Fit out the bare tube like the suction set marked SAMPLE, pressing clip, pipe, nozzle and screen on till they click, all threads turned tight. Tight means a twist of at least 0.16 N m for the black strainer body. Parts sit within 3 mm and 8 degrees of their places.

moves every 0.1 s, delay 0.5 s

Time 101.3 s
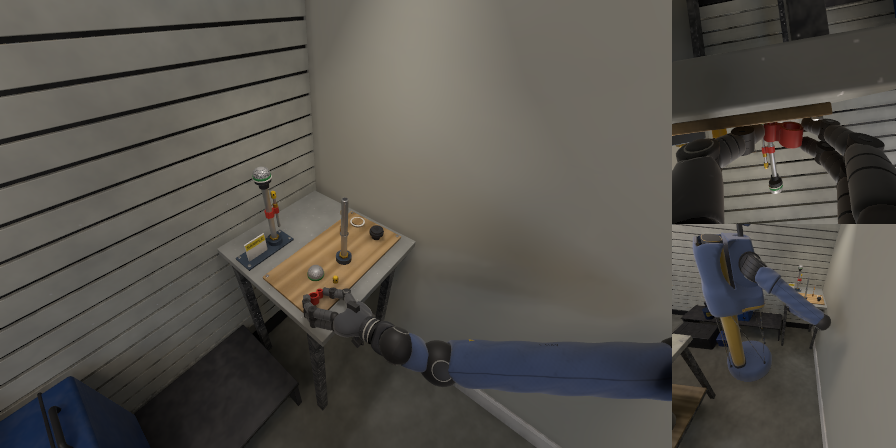C541 R487666364429527565430481431046t500464676i515532678m485532678e656621296 E511540

Rt500497500i500504500m500504500
hold
Rt500497500
hold
Rt500493500i500506500m500507500
Rt500491500i500507500
R499499500t500490500
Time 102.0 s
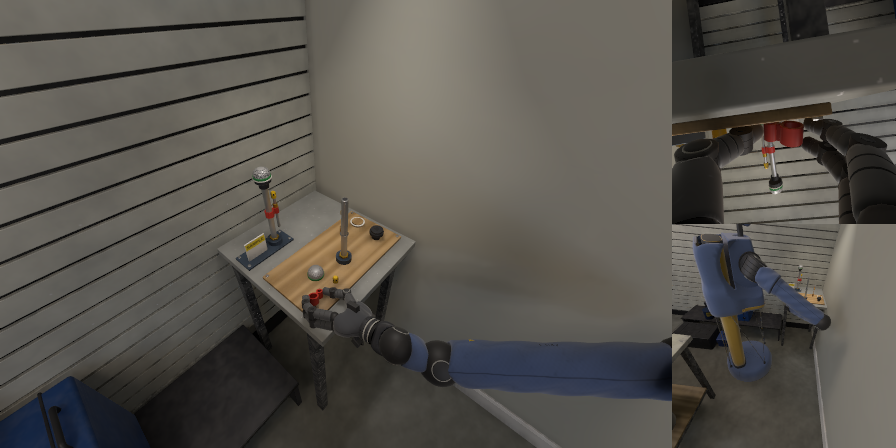C541 R487666364429527565430481431052t500461677i515535678m485536679e656621296 E511540

Rt500492500
Rt500494500
hold
hold
R500495499
R500490499
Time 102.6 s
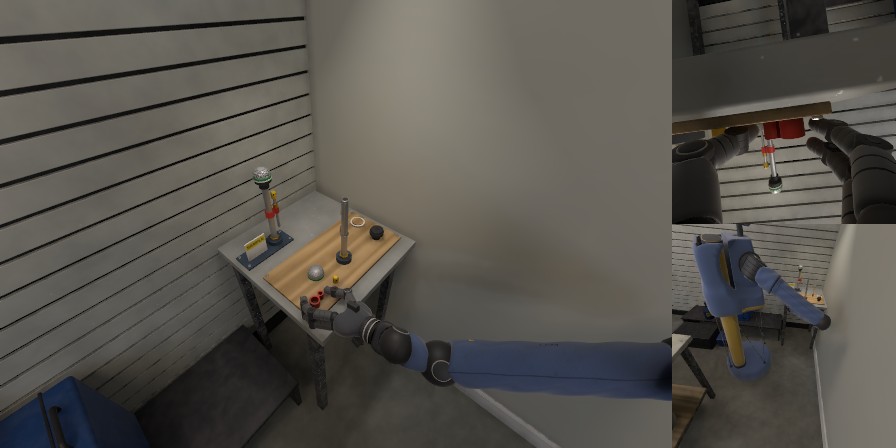C540 R487666364429526565430481431067t500453676i515543678m485543679e656621296 E511540

R499488499499500499500t500501501
R498489499498500498500t500505501e503485509
R498491500496499495500t500506500e503478514
R498492500494499493500e502472519
R498492500492499490500
R497491500491499488500
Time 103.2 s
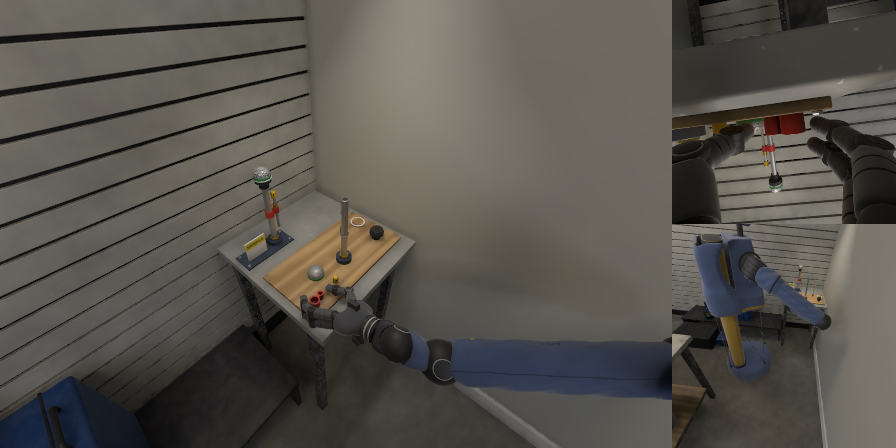C541 R487664364429527565430481431072t500449676i515543678m485543679e656620296 E511540

R498491500490500488500
R498492499489501488500
R497492499488503487500
R497492500488504487500t500504500i500496500m500495500e465433553
R497493500488505487500t500512500i500489500m500488500
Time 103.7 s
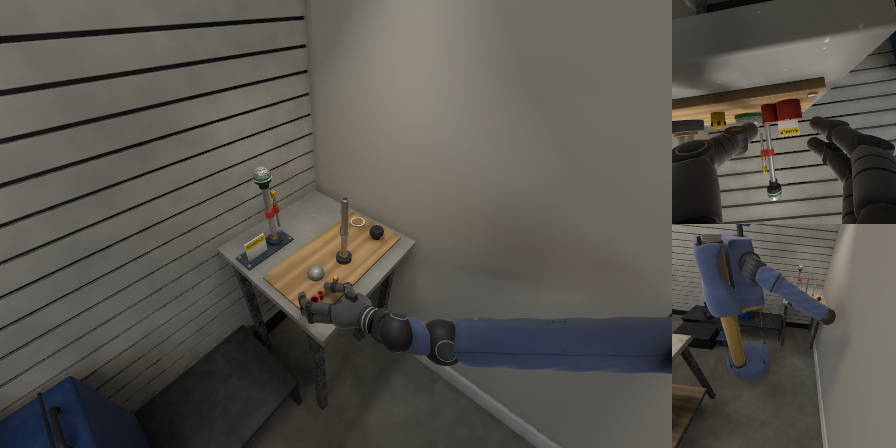C541 R486660364431538562429482432066t500455677i515543678m485543679e656609304 E511540

R497493500488506487500t500504500i500498500m500498499
R497493500487508487500t500504499i500496499m500497499
R498493500486510488500t500503500i500496500m500496500
R498493500486511488500t500503500i500497500m500497500
R497493500486512489500t500506499i500496499m500495499e442448528
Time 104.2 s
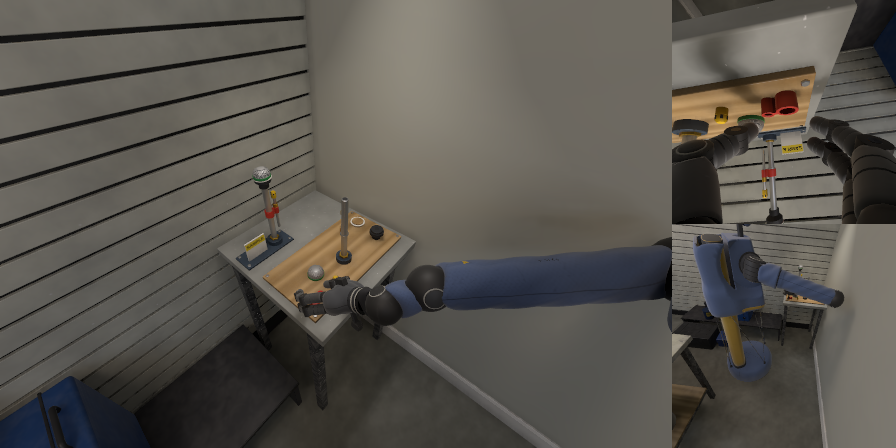C541 R486657363445564554423485438062t500457677i515541678m485541679e642577330 E511540

R497493500485514490500t500502500i500497500m500497500
R497494500485516490500t500502500i500498500m500498500
R497494499484517491500t500505499i500496499m500496499
R496494499484518493500t500501500i500499500m500499500e466480509
R497494499484520495500t500499501m500501501e469470505
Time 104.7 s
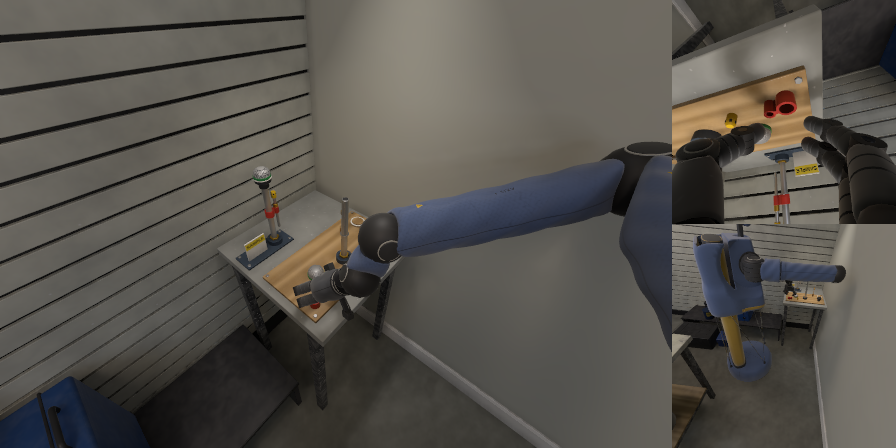C541 R487655363464581545413488452047t500464676i515534678m485534678e621555346 E511540

R497496498484521496500i500501501m500502501e474475504
R496497498485520497500e484489503
R497500497486519499500e493503502
R498502498488516500500e497498500
R499502499491513501500e497491499
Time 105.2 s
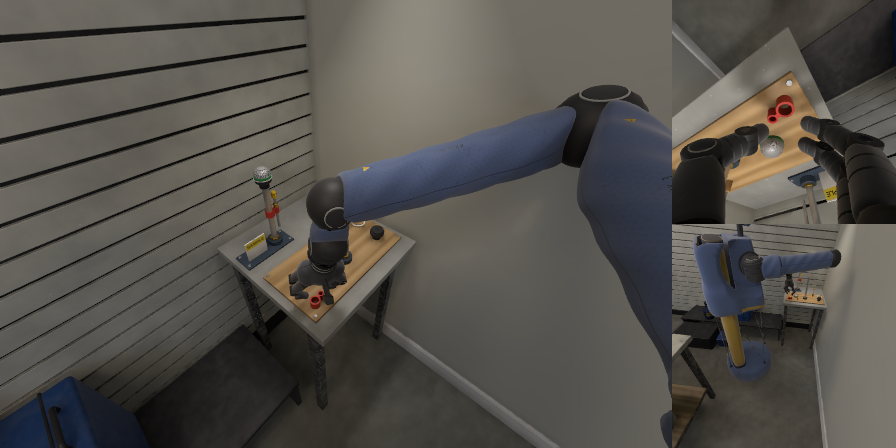C541 R487653363486595529402492481038t500469675i515530677m485530677e599538354 E511540

R498501498494509501500
R498501498497506500500
hold
hold
hold
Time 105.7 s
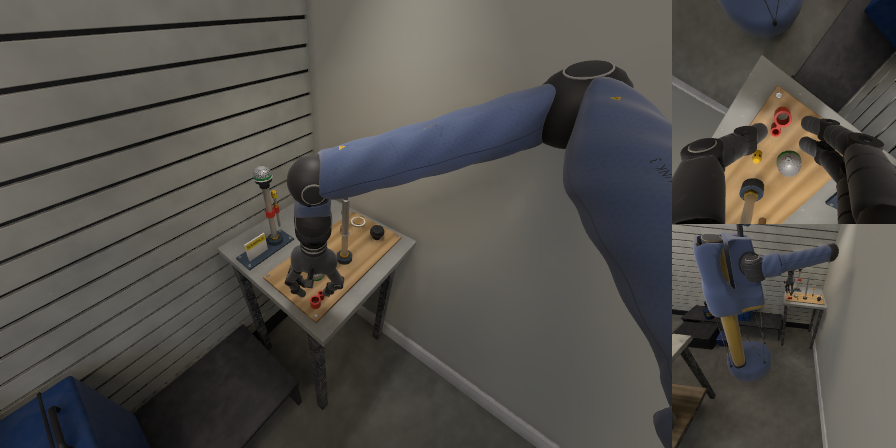C541 R486652361496600505402495520042t500467677i515532678m485532678e590529355 E511540

hold
hold
hold
hold
R499503499
R500508499
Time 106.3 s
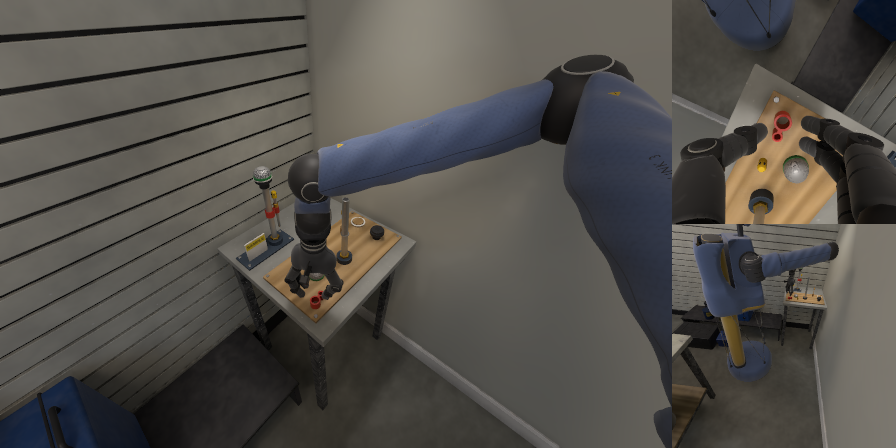C541 R486653361496600502404496527042t500467677i515532678m485532678e590530355 E511540

R500514500
R500519500e500512502
R500519499
R500515499500500500500t500505500i500496500m500496500
R499509500t500503499i500498499m500498499
R499506500t500507498i500495499m500494499
R499502499t500502500i500499500m500498500
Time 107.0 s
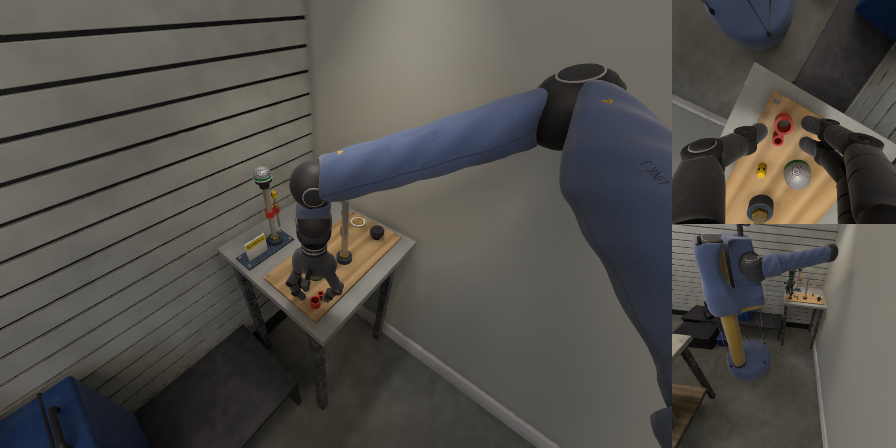C541 R486659361496600501404496527042t500467677i515532678m485532678e589533356 E511540

Rt500506499i500496499m500495499
Rt500503501i500497501m500496501
Rt500503501i500496501
Rt500503501i500497501m500497501
Rt500504500i500495500m500495500
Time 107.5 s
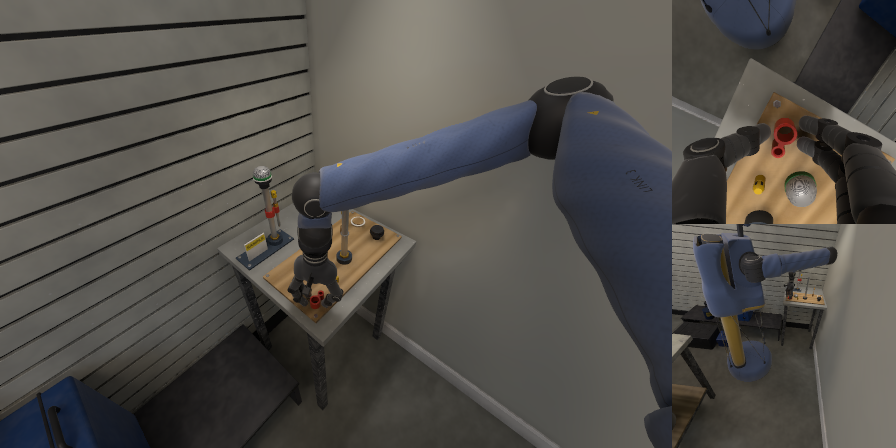C541 R486664361496600501404496527033t500472676i515528677m485528677e589537357 E511540

Rt500501500i500494500m500494500
Rt500499500i500495500m500499500
Rt500502499i500499499m500497499
Rt500509497i500497498m500494497
Rt500514495i500494497m500491496
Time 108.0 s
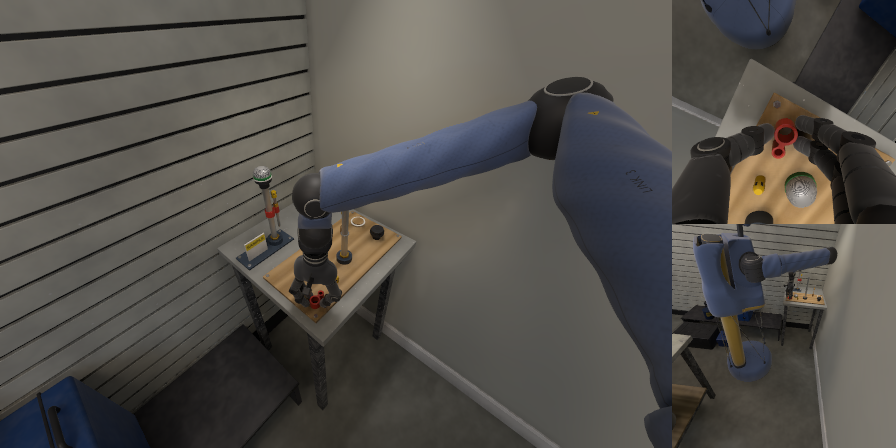C541 R486664361496600501404496527023t500477677i515523678m485523679e589537357 E511540

Rt500511496i500494498m500492497
Ri500494498
Rm500491497
hold
hold
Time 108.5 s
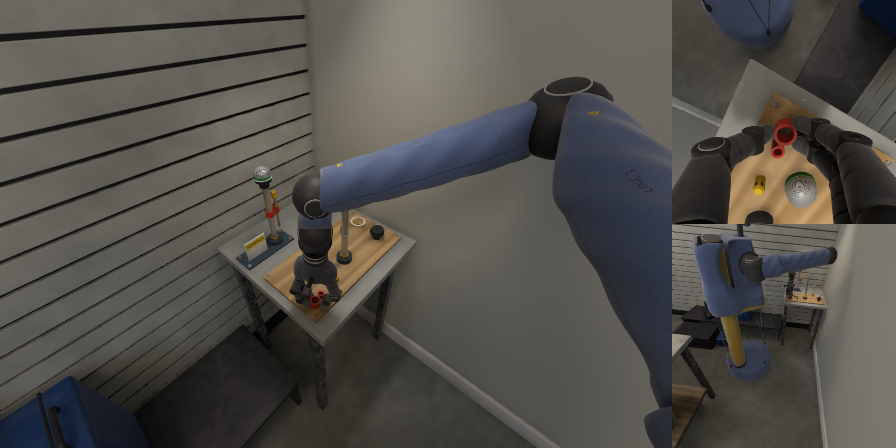C541 R486664361496600501404496527020t500478676i515520678m485522678e589537357 E511540

R499494499
R499488499
R499477500
R499467501500501500500e505479496
R501456504e507470493
R502449506500502500500e509466491
R504447509499502500500t500510497i500493498e510469490
R506447513499502500500t500512496i500492498m500489497e510469489
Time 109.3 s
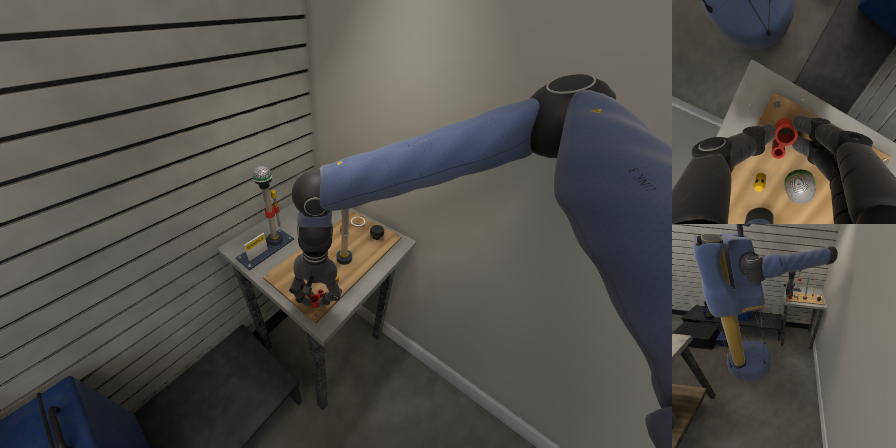C541 R486662361496600501404495527020t500478676i515520678m485522678e589536356 E511540

R508449518500503500500t500513495i500491497e511470488
R509450521500503500500t500514495m500488496e510471487
R512453525500503499500e509474488
R512455528e507474488
R514458531500502500500t500511496i500492498m500489497e502458482
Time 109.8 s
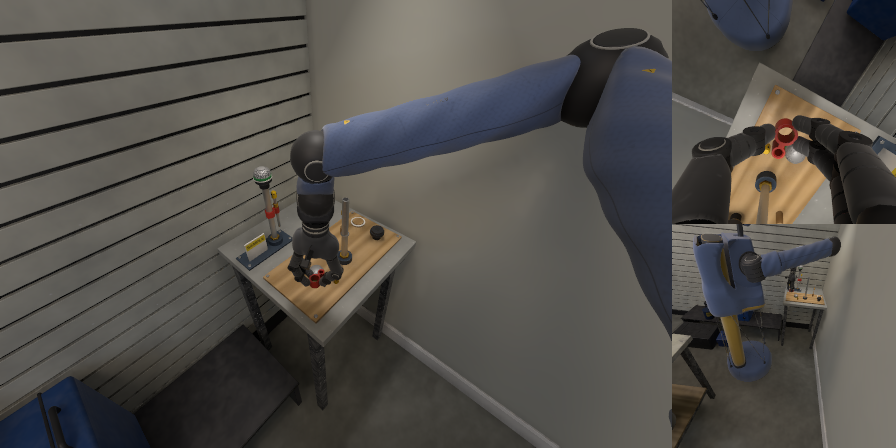C541 R488640364495600502405495529020t500478676i515520678m485522678e593521352 E511540

R516461534500503500500t500510497i500493498m500490497e495445476
R517462536500503500500e495455479
R518466537500502500500t500509497i500494498m500491497e498476488
R518472537501502500500
R516478535501502499500t500510496i500493498m500490497
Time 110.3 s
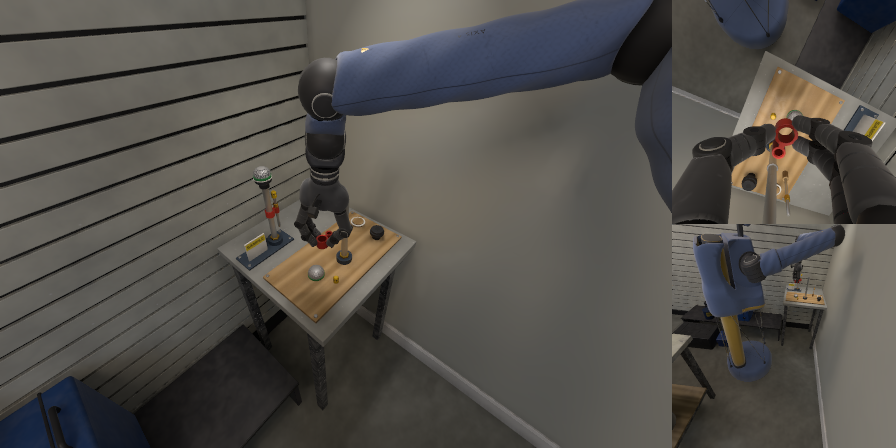C541 R493615376495600502406495534019t500479676i515520678m485522678e599505346 E511540

R513484527
R509488521501501499500t500512496m500489497
R506492514t500510497m500490497
R503495508t500509497i500494498m500491497
R501497503
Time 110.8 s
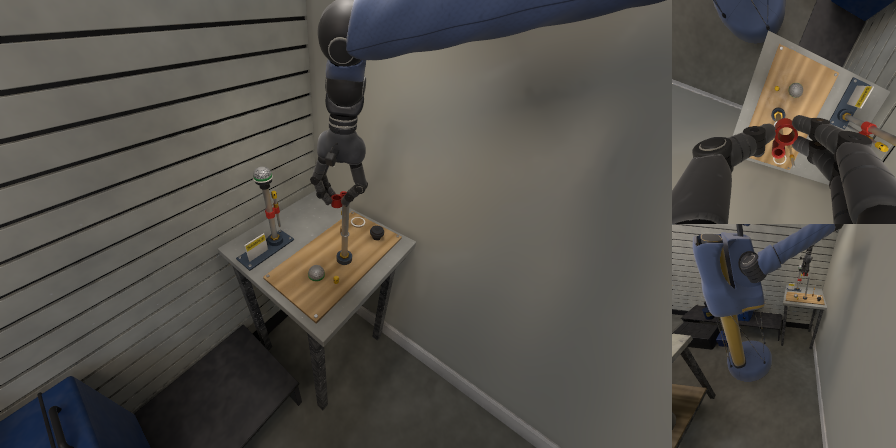C541 R503597395495600502408495538020t500478676i515520678m485522678e598486337 E511540

hold
hold
hold
hold
hold
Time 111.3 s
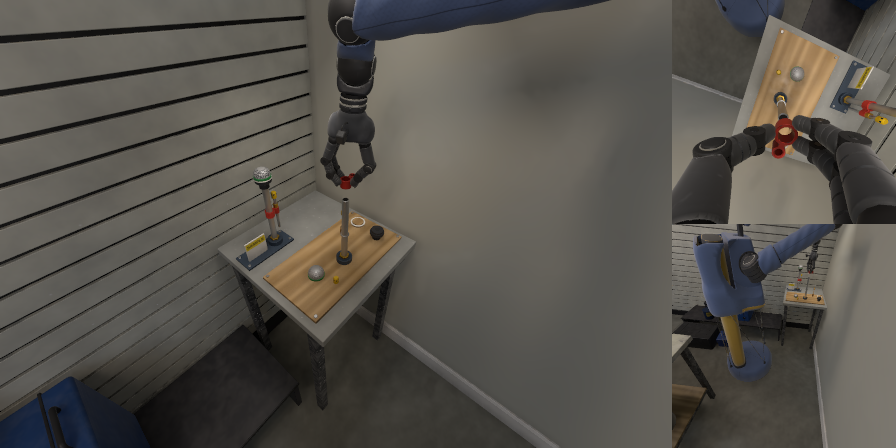C541 R508591405496600502408495539020t500478676i515520678m485522678e596485336 E511540

hold
R499504499t500515494i500490496m500487495
R499510499t500520492i500486495m500483494e500506503
R499517498499501500500e500510505
R498521497t500520492i500486495e501514507
R498520498m500483494e502514507
R499515499
R499512498
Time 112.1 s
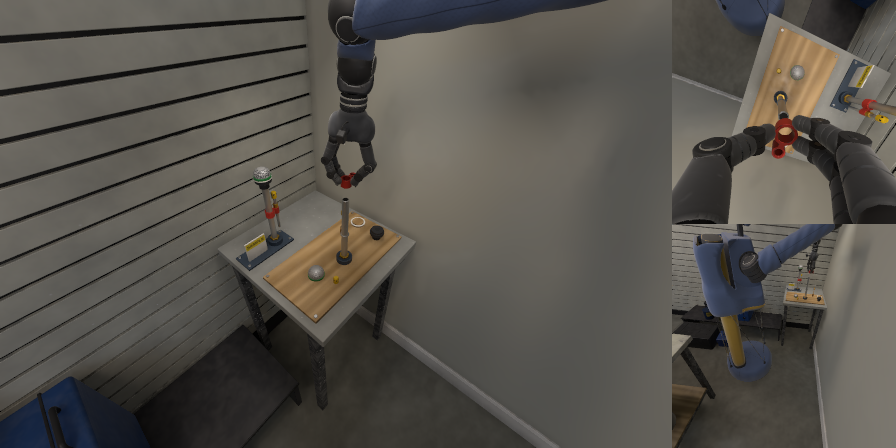C541 R508593406496600502408495539019t500479676i515519678m485522678e596485337 E511540

R498514498
R498521499
R499530500
R499540499e501523511
R499545499
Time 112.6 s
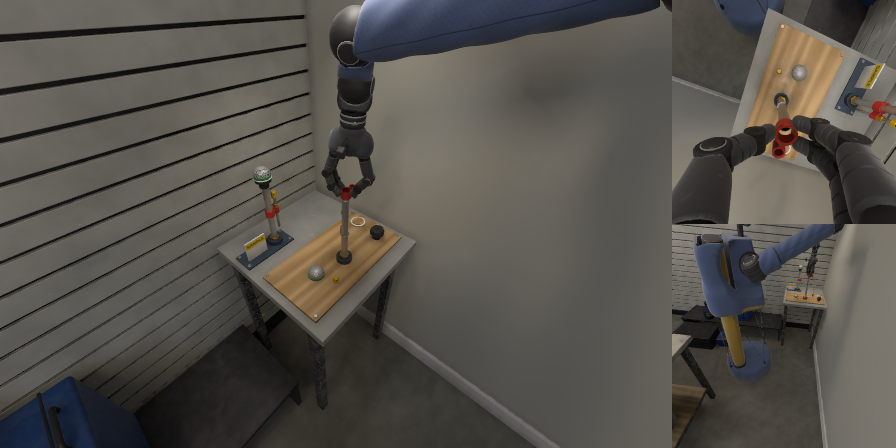C541 R508602405496600501408496540019t500479676i515519677m485522678e597490339 E511540

R499542499t500521491i500485495m500482494
R499535499t500524489i500483493m500479492
R499525499t500526487i500481492m500477491
R499518498t500521491i500485494m500481493e500513505
R499512499t500519492i500486495m500483494e500508503
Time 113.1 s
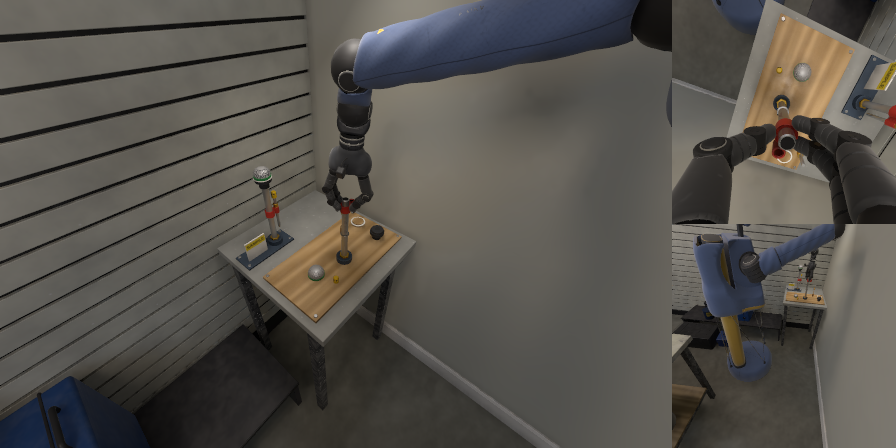C541 R508615405496600501408496540019t500479676i515519677m485522678e597497343 E511540

R499509499e500506502
R499508499
R499510499t500520491m500481493
R499512499500500500500t500523490i500483494m500479493
R499514499t500526488i500481492m500478491
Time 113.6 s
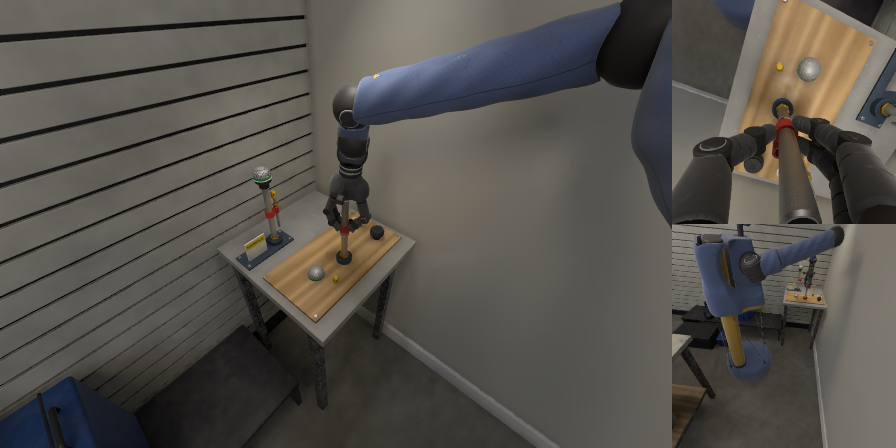C541 R508633405496600501408496540018t500479676i515519677m485522678e597508347 E511540

Rt500527487i500480492m500477491
hold
Rt500527488
hold
hold
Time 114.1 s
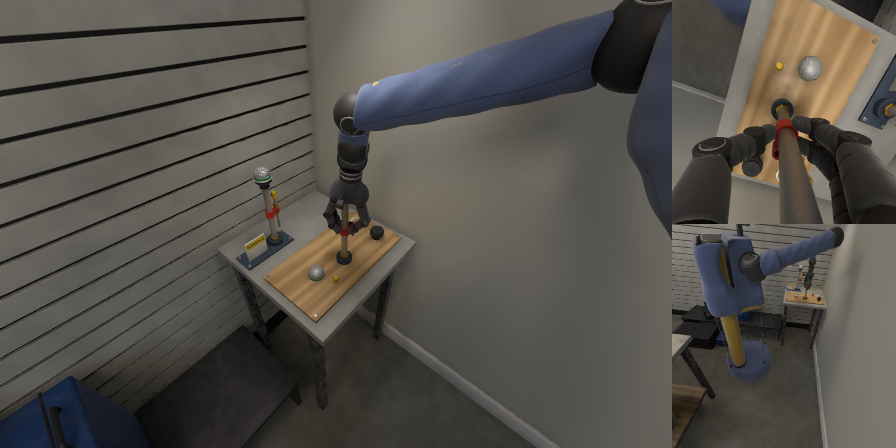C540 R508635406495600502408495540018t500479675i515519677m485521678e597510349 E511540

hold
R500506499
R500500499
R499496499
R499493498
R499492498
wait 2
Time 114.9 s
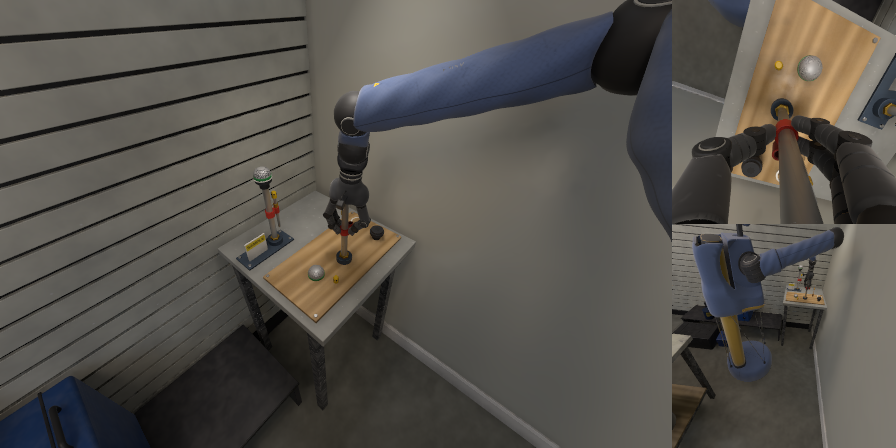C540 R508635406495600502408495540018t500479675i515519677m485521677e597510348 E511540

hold
hold
R499502499
R499505499t500521491i500485494m500482494
Rt500507497i500495498m500494498
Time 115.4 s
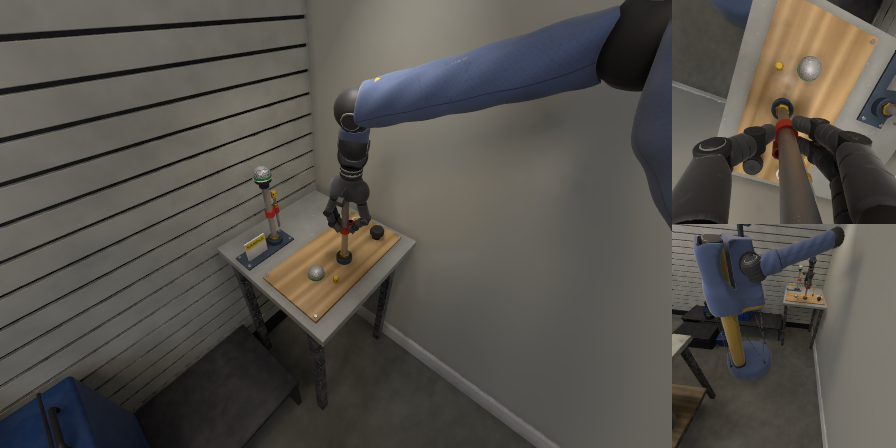C541 R508633405495600502408495540018t500479676i515519677m485522678e597508347 E511540

R499500499t500499500i500501500m500501500
Rt500498500i500502500m500502500
Rt500497500i500503500m500503500
Rt500497500i500504500m500504500
Rt500493500i500508500m500507500
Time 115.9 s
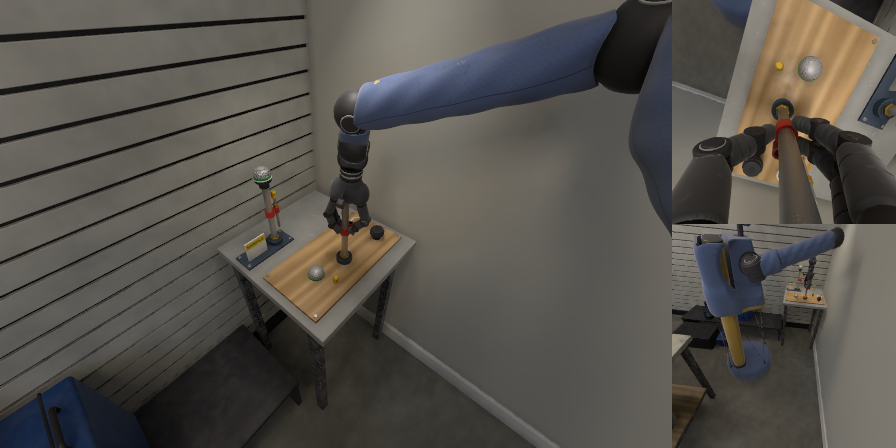C541 R508635405495600502408495540018t500479676i515519677m485522678e597509348 E511540

Rm500504500
Ri500505501
hold
hold
hold
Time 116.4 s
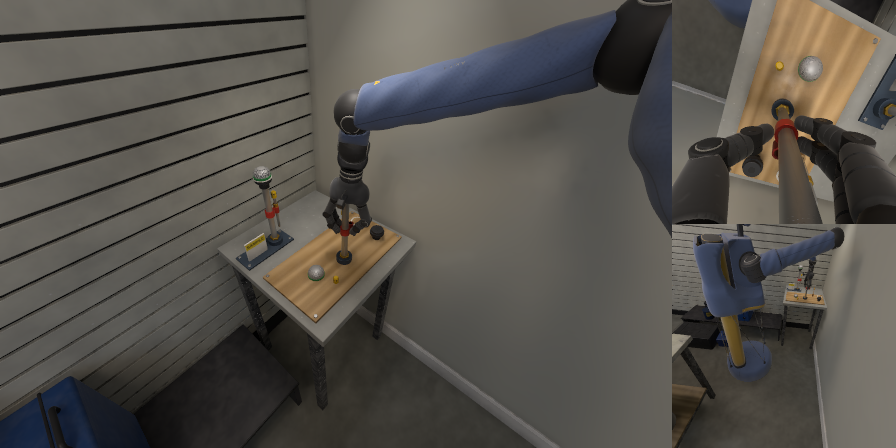C541 R508635405495600502408495540027t500475676i515523677m485526678e597510348 E511540

R499494499
R499487499
R498474499e499485495
R498464499e498478492
R499454500e499474490
R499451499e499475489
R499453500e498477490
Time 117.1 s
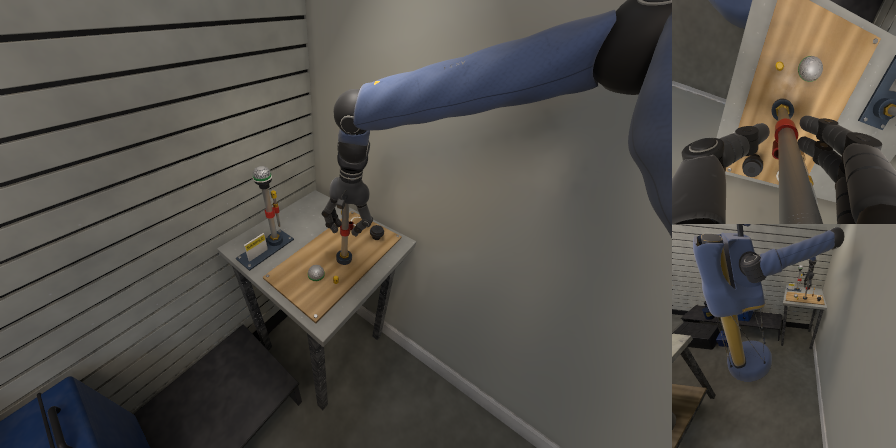C541 R508634405495600502408495540037t500469676i515530678m485529678e598508347 E511540

R499460500t500503501i500496500m500496500e497481491
R499470501499498500500t500502499i500497499m500497499
R499480503499496499500t500512497i500490498m500490498
R498489511500491499500t500504499i500497499m500498499
R498497518500484499500t500510497i500492498m500492498
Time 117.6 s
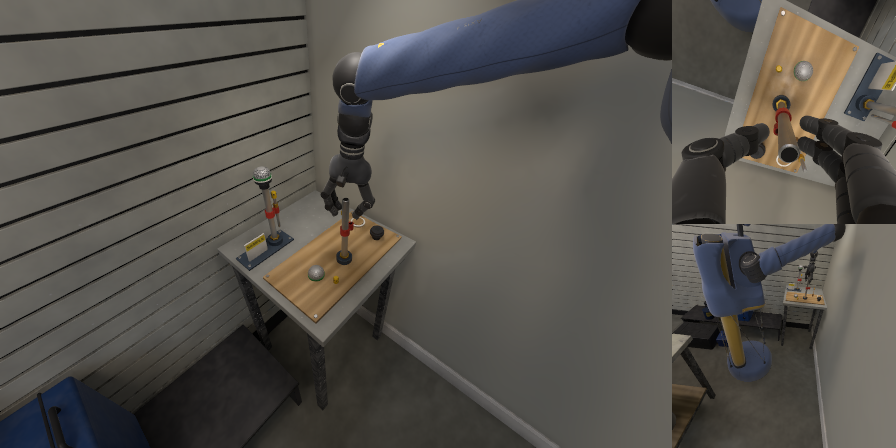C541 R508613405495600502408495540037t500469676i515530678m485529678e598495341 E511540

R498505526500475499500t500496502i500503501m500503501
R498510530500468499500t500495502e472500508
R498513530501464499500e469500508
R498514528501462499500m500502501e469502508
R498516526501461500500e469505508
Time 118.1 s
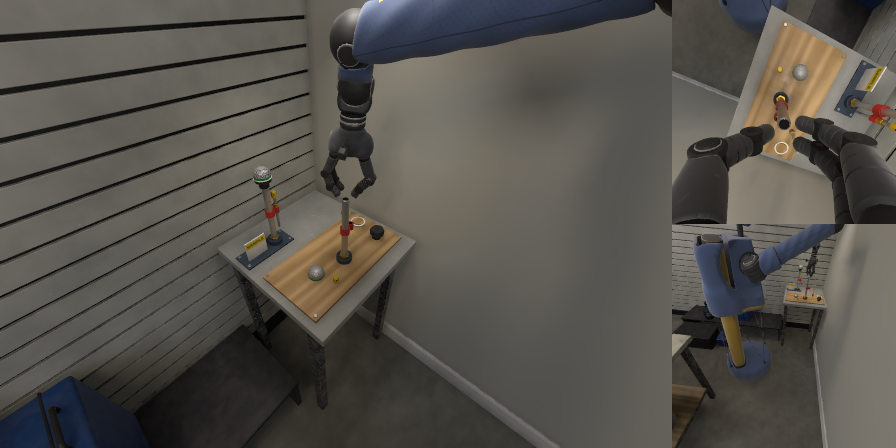C541 R508601408496600501405495531023t500477675i515523677m485523677e593489340 E511540

R498517526501461500500
R499518525501462500500
R499520523500463500500
R499522521500465500500e476522513
R498523517501468501500e486532517
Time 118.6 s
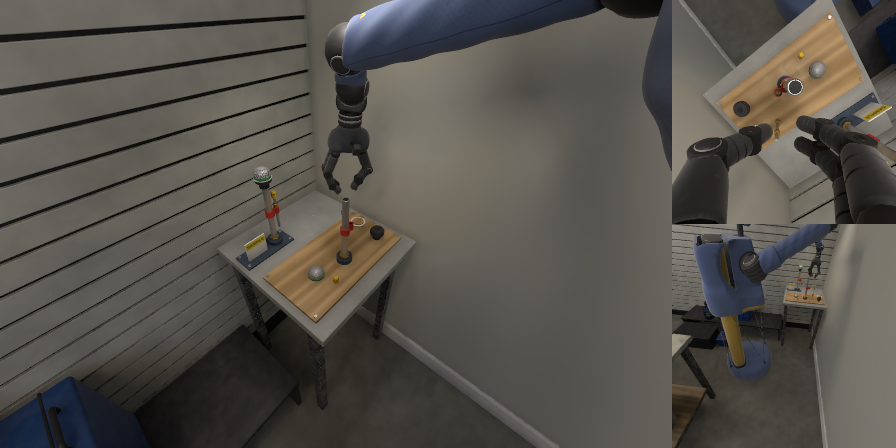C541 R508607422497600498403496477029t500473676i515525678m485525678e581489343 E511540

R499523513501474501500e493533515
R499521508501480500500e494529512
R499515503501487500500e495521509
R498509501501492500500e497515506
R499504499500496500500e497511504
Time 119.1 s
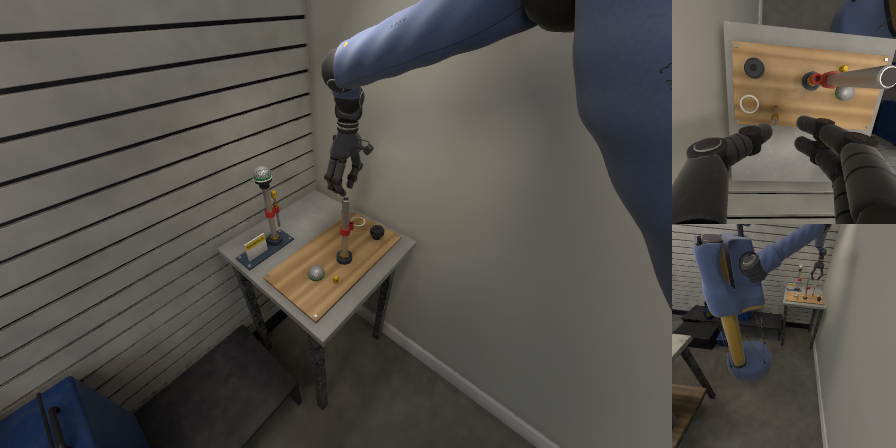C541 R508618435498600495439495421030t500473676i515525678m485526678e566494347 E511540

hold
hold
hold
hold
hold
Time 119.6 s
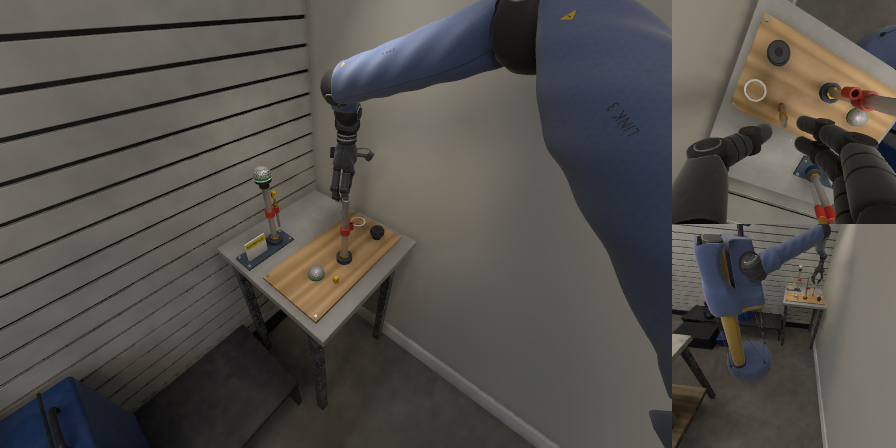C541 R507628440498600495470494405030t500473676i515525678m485526678e564506352 E511540

hold
R498503500
R498510500
R499520500
R499526499
R499527499
R499523499t500504500i500497500m500496500
R499517499501500500500i500496500m500495500
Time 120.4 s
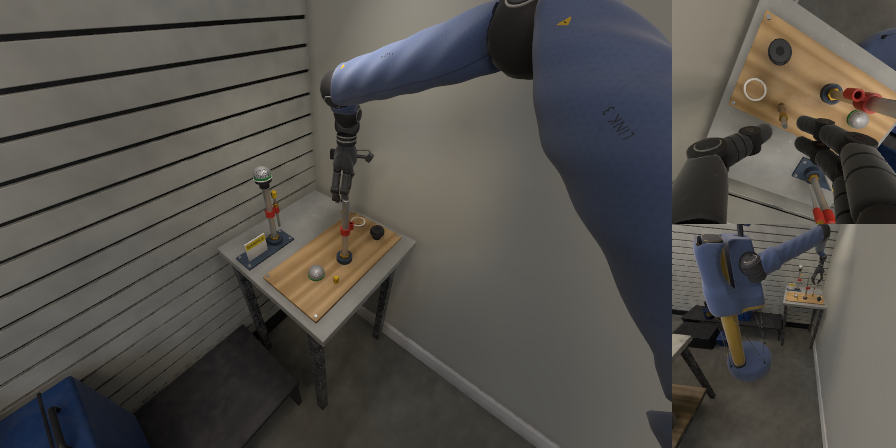C541 R507629440498600494470494405030t500473676i515525678m485526678e564506352 E511540

R499510499t500504500i500496500e501514504
Ri500499500e500510503
Rt500506498i500495499m500495498
Rt500502500i500499500m500498500
Rt500505499i500496499m500496499
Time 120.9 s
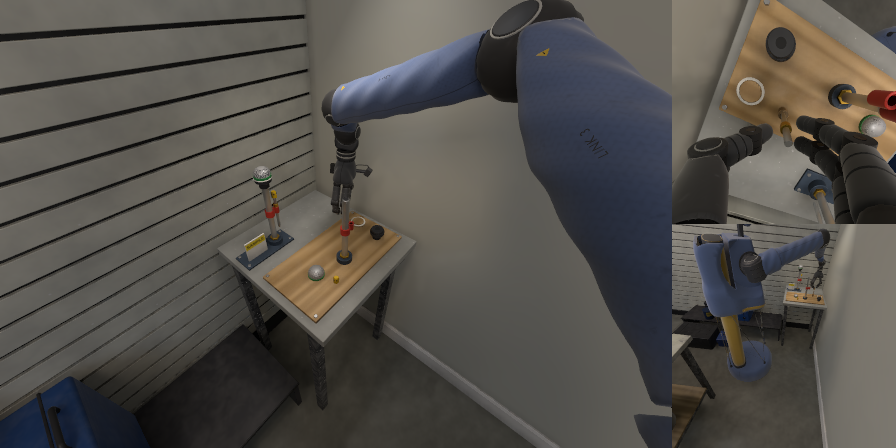C541 R507643440498600494470494405024t500476676i515523678m485523678e564515355 E511540

Rt500502501i500497501m500497501
Rt500503501m500497501
Rt500503501i500497501m500497501
R499499499t500504500i500495500m500495500
Rt500505500i500494500m500494500
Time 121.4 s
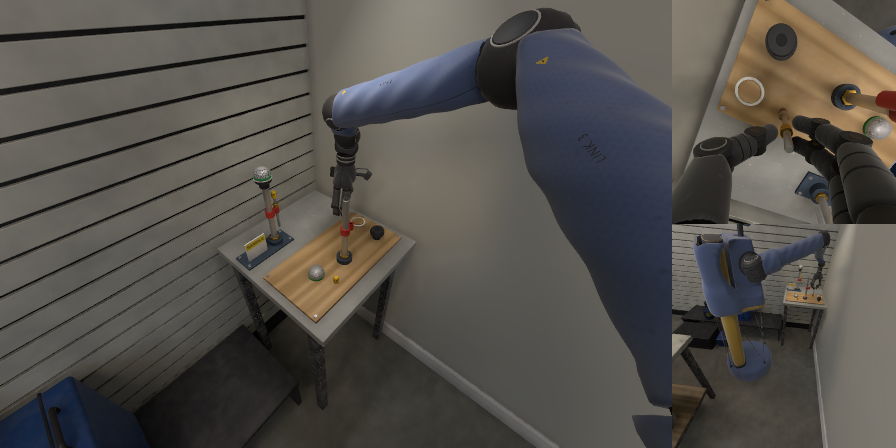C541 R507644440498600495470494405015t500481676i515520677m485518677e565517356 E511540

Rt500500501i500494500m500498500
Rt500502499i500498499m500497499
Rt500508496i500495497m500494497
Rt500514494i500492496m500491496
Rt500510496i500493497m500493497
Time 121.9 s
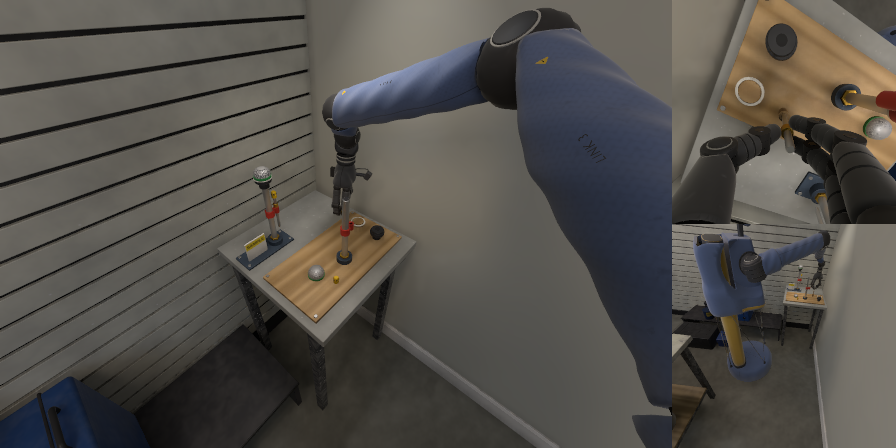C541 R507644440498600495470494405006t500485677i515514678m485513679e565517356 E511540

Rt500509496i500492497
Rm500493497
hold
hold
R499494499
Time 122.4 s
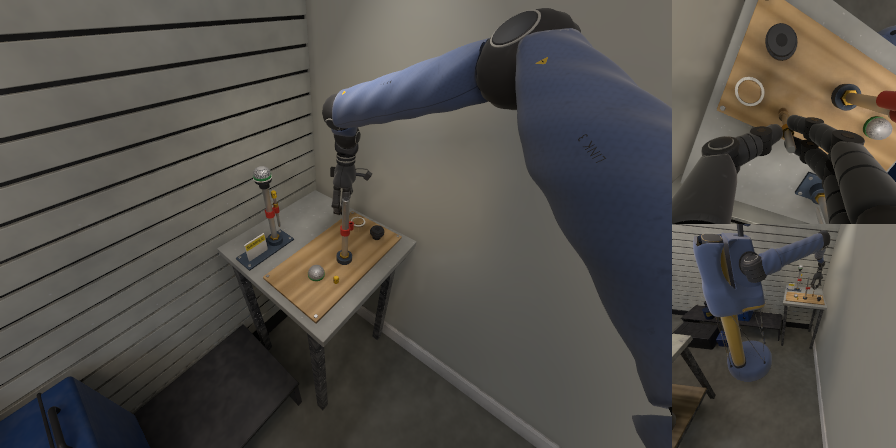C541 R507644440498600495470494405002t500487676i515513678m485511678e565517356 E511540

R499488499
R499477499500499500500
R499469498500495500500
R500461496500484499500
R500459492501472499500e493472491
R499461488501466499500t500510496e498474490
R500466485500464499500t500511495i500490496m500492497
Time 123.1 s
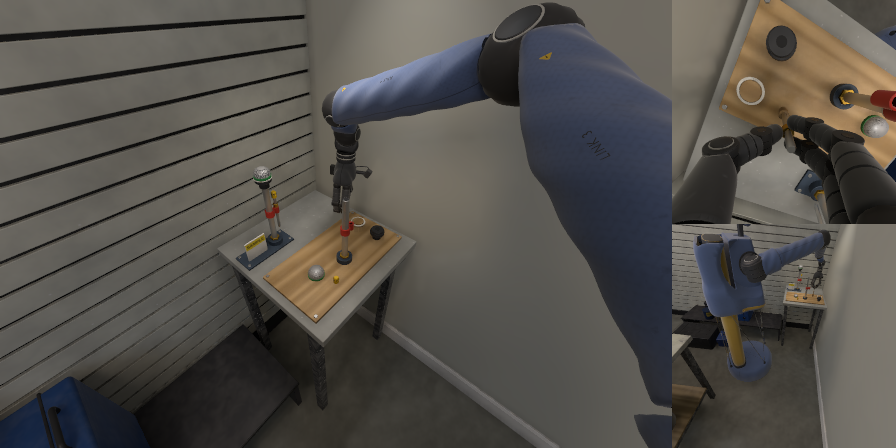C541 R507641440498600495470494405002t500487676i515513678m485511678e565516355 E511540

R501470483500464499500t500512495i500489496m500491497
R501472482500464499500t500513494i500489495e502476489
R501474480499464499500m500491496e504479489
R501477478499464499500e500475487
R502477476499465499500e497470483
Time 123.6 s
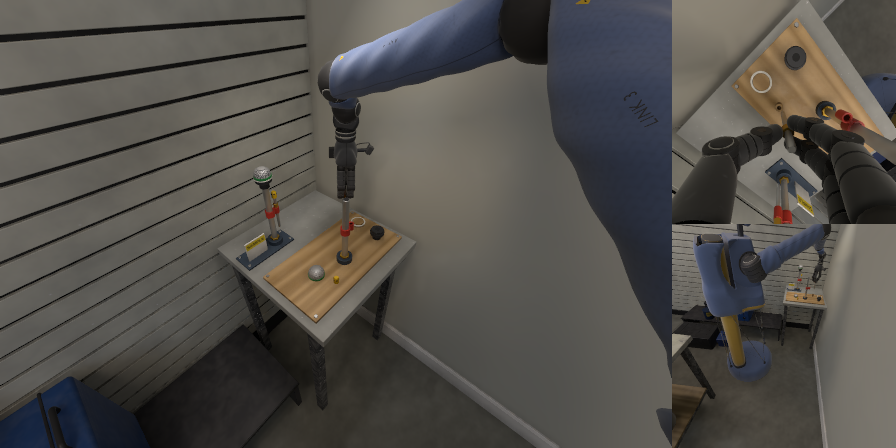C541 R508620436501600496518496402002t500487676i515513678m485511678e565498349 E511540

R501478474499466499500e498470482
R502481474498468499500e505481487
R502484475498472499500e509487491
R502490477498478499500e507489492
R501493479499483499500
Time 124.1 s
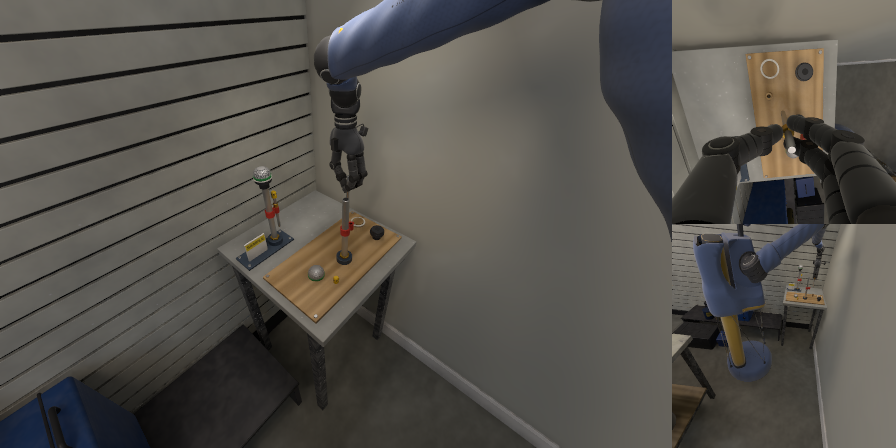C541 R509609427504600498570495429001t500488676i515513678m485510677e567485342 E511540

R500499485499489499500
R499502492499493499500t500509496i500492497m500495498
R498502497
hold
hold
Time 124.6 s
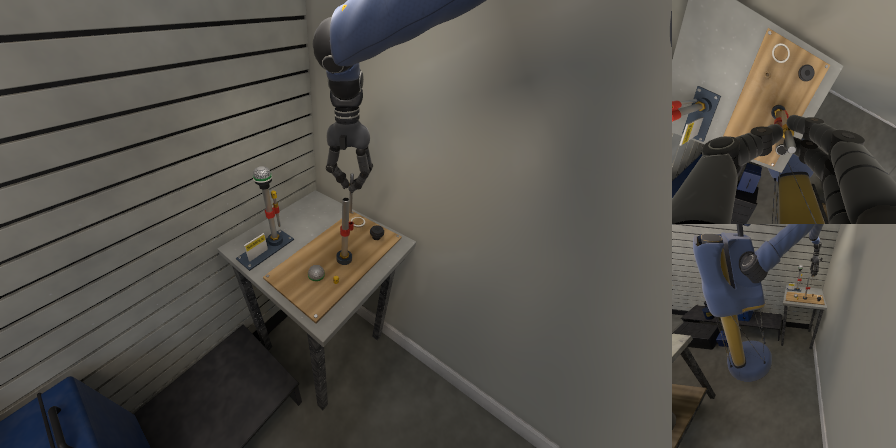C541 R510602414507600499596493472001t500488676i515513678m485510677e570473334 E511540

hold
hold
R499499499
hold
hold
hold
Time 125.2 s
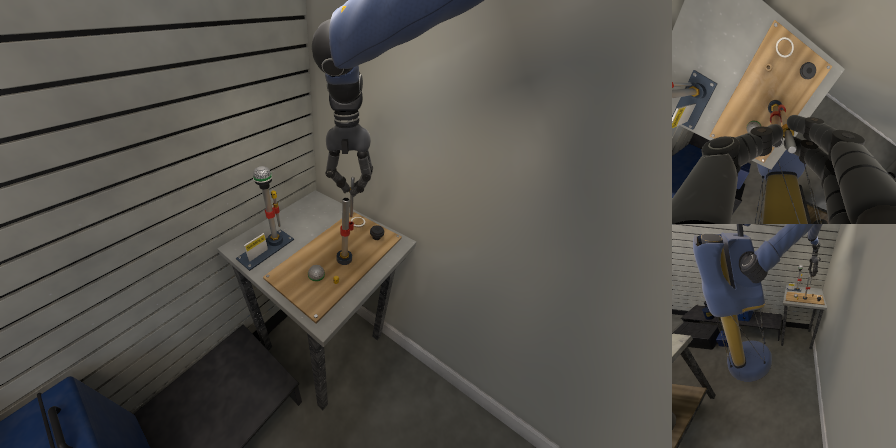C541 R511602411508600498598492481002t500487676i515513678m485511677e570471333 E511540

R499502499
R499506498
R499510498
R499511499
R499511499
R498509498
R498507498
R499504499
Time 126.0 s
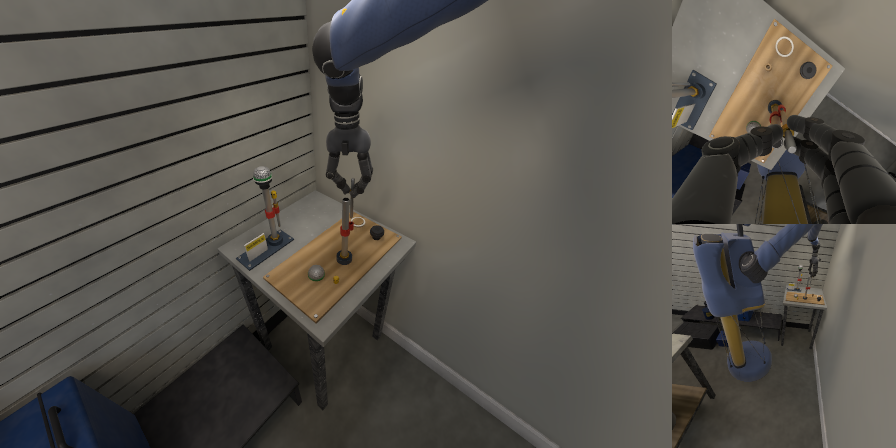C541 R511604411508600498598492480002t500487676i515513678m485511677e571471333 E511540

R499502500
hold
R499499499
hold
R499499499
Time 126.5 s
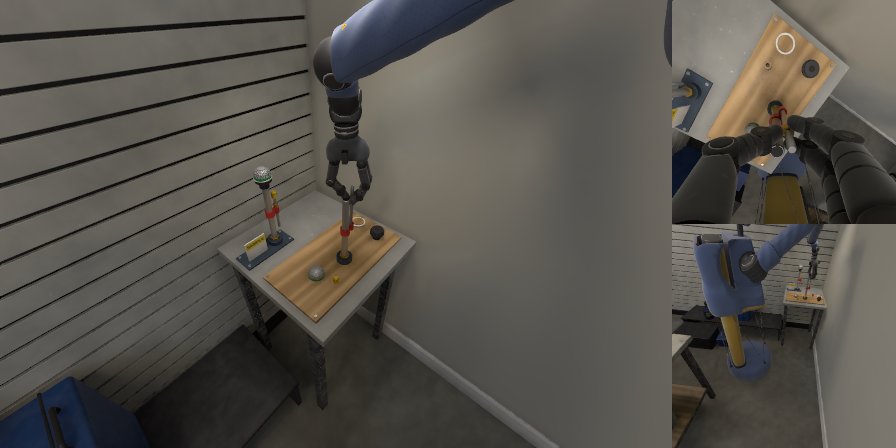C541 R511609411508600498598492480002t500487676i515513678m485511677e571474335 E511540

R499503499
R499509499
R499519499
R498527499
R498531499e506530518
R499529499500500500500e509532518
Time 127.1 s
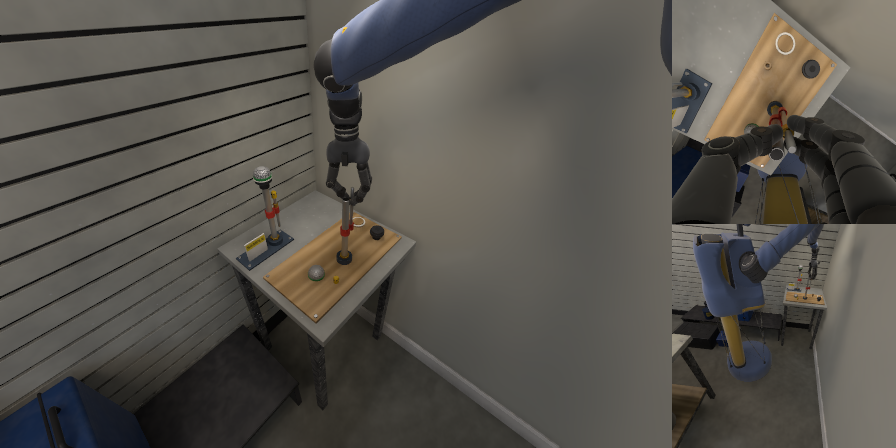C541 R511610411508600498598492480002t500487676i515513678m485511677e571475336 E511540

R500524499e506525513
R499517499
R498511498
R498508498
R499507499
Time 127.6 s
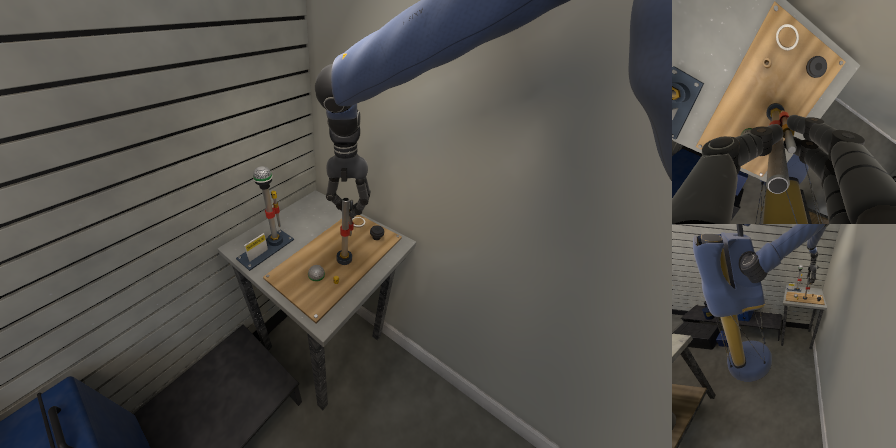C541 R511625411508600498598492480002t500487676i515513678m485511677e574486342 E511540

R499508499i500491496
R499510499t500510496i500489496m500493498
R499511499t500511496i500488496m500492498
R499510498t500511495i500489496m500490496
hold
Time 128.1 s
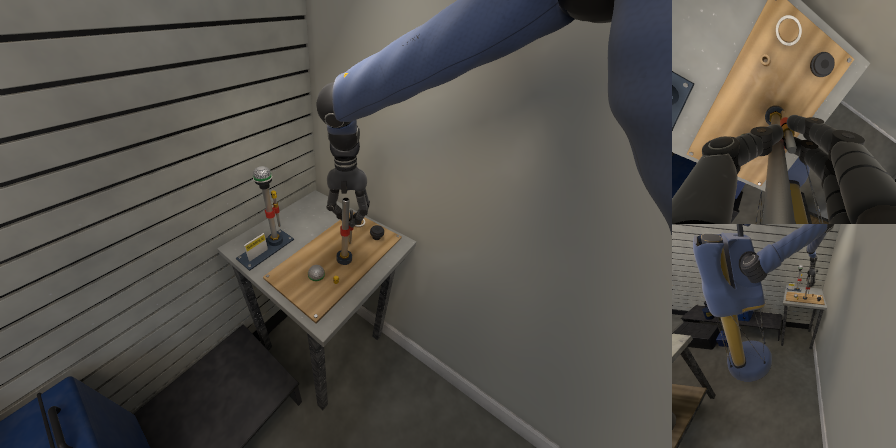C541 R511631411508600498598492480001t500488675i515513678m485511677e574490345 E511540

hold
hold
R499503498
R499497498
R499494498
